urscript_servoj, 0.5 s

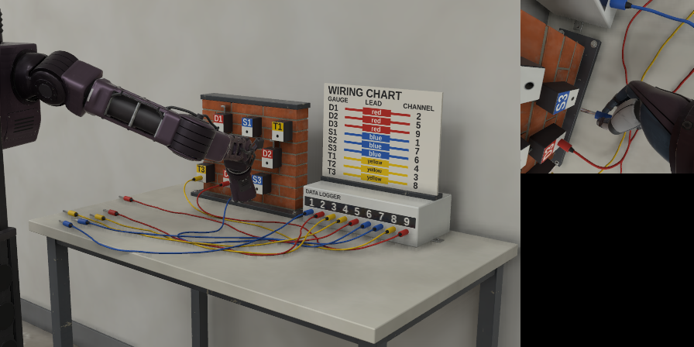R joints 26 65 -38 80 77 -43 130, 539 -390 71, 73 58 -37, -5 -49 -87, 2, tips 13 30 104, 13 50 105, 5 38 52, -8 37 47, -18 35 43. Torso joints 720. Base. Camera -1294 -1158 561, 91 35 -22, 36 -93 0
servoj([0.4453, 1.1316, -0.6582, 1.4041, 1.3523, -0.7509, 2.2690])
rq_move(249)
set_thumb([0.013, 0.030, 0.104])
set_index([0.013, 0.050, 0.105])
set_middle([0.005, 0.038, 0.052])
set_ring([-0.008, 0.037, 0.047])
set_little([-0.018, 0.035, 0.043])
set_torso([0.720])
set_base([0.000, 0.000, 0.0000])

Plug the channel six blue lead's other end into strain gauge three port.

servoj([0.4778, 1.0917, -0.6498, 1.3447, 1.3638, -0.8001, 2.3757])
rq_move(255)
set_thumb([0.015, 0.038, 0.102])
set_index([0.015, 0.041, 0.102])
set_ring([-0.008, 0.036, 0.047])
set_base([0.000, 0.000, 0.0002])
